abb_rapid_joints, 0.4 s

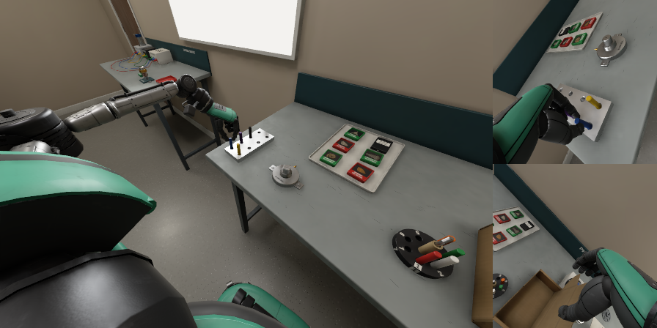R joints 124 77 -67 106 -89 103 -151, 419 -356 1252, 0 0 -100, 100 -1 0, 70, tips 15 4 125, 21 89 126, 4 89 125, -12 90 122, -27 88 109. L joints 68 81 -64 92 114 -60 -50, 498 389 919, 1 -1 -100, -63 78 -1, 0, tips 15 -35 125, 16 -58 126, 6 -43 74, -10 -41 66, -21 -39 59. Torso joints 240. Base. Head 33 40. Camera 127 46 1292, 55 42 -72, 54 -84 -7
T_ROB_R: MoveAbsJ [124.4,76.9,-67.2,106.1,-88.7,103.1,-150.6], vmax, fine, tool0;
T_ROB_R: g_MoveTo 69.9;
T_ROB_R: Set_thumb [14.6,4.2,124.8];
T_ROB_R: Set_index [21.0,89.3,125.8];
T_ROB_R: Set_middle [4.1,88.8,125.4];
T_ROB_R: Set_ring [-12.4,90.3,121.7];
T_ROB_R: Set_little [-26.8,88.3,109.4];
T_ROB_L: MoveAbsJ [67.8,81.4,-64.1,91.7,113.7,-59.7,-50.4], vmax, fine, tool0;
T_ROB_L: g_MoveTo 0.4;
T_ROB_L: Set_thumb [14.9,-35.5,124.8];
T_ROB_L: Set_index [15.7,-58.2,125.9];
T_ROB_L: Set_middle [6.0,-43.5,74.0];
T_ROB_L: Set_ring [-9.7,-40.6,65.5];
T_ROB_L: Set_little [-21.3,-39.0,59.1];
Set_torso [239.9];
Set_base [0.0,0.0,0.0];
Set_head [33.0,40.0];

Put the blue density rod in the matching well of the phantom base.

T_ROB_R: g_MoveTo 70.3;
T_ROB_R: Set_thumb [14.6,3.8,124.8];
T_ROB_R: Set_index [21.0,89.5,125.8];
T_ROB_R: Set_middle [4.0,89.1,125.4];
T_ROB_R: Set_ring [-12.5,90.1,121.7];
T_ROB_R: Set_little [-27.5,91.3,108.3];
T_ROB_L: MoveAbsJ [69.3,81.8,-62.8,92.0,113.4,-62.2,-48.9], vmax, fine, tool0;
T_ROB_L: g_MoveTo 0.0;
T_ROB_L: Set_thumb [15.9,-49.4,119.9];
T_ROB_L: Set_index [17.8,-45.0,120.6];
T_ROB_L: Set_middle [6.1,-43.6,68.8];
T_ROB_L: Set_ring [-9.6,-40.6,61.2];
T_ROB_L: Set_little [-20.2,-40.0,54.3];
Set_base [0.0,-0.1,0.0];
